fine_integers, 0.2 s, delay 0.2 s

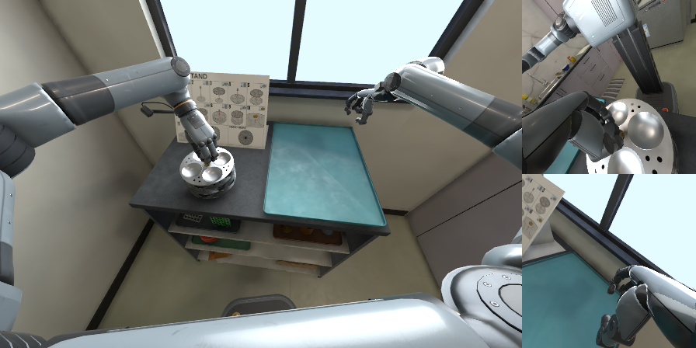R 674 -405 178, -1 17 -99, 100 6 0, 22, tips 17 20 107, 26 73 109, 6 43 74, -13 40 67. L 551 137 146, 1 0 -100, 74 67 1, 22, tips 25 -28 123, 25 -68 124, 6 -64 124, -14 -43 56. Base. Head -5 50. Camera 126 -8 545, 64 -6 -77, -9 -100 0
67448,-40524,17811,-20702,-21916,-1803,2200,1721,1953,10743,2632,7269,10937,560,4337,7445,-1310,4018,6668,55145,13708,14595,12643,28697,67,2199,2479,-2761,12283,2544,-6800,12443,560,-6418,12355,-1358,-4300,5593,0,0,0,-906,8724

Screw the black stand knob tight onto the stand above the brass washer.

67518,-40479,17793,-20700,-21915,-1792,2207,1733,1982,10751,2604,7277,10932,560,4372,7408,-1320,3998,6657,55187,13658,14656,12532,28730,82,2868,2469,-2373,12295,2553,-7104,12458,560,-6674,12378,-1348,-4305,5585,3,0,-4,-911,8727
